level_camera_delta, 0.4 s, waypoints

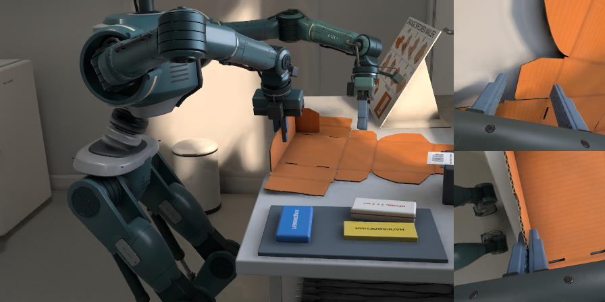R 112 404 1373, 10 94 32, 95 0 -30, 3. L 337 429 1519, -11 94 -32, -27 -34 -90, 62. Base. Camera 1296, -2 30 95, 100 5 0

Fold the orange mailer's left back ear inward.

R500496498501500500498 L502506500499500500500 B501501500
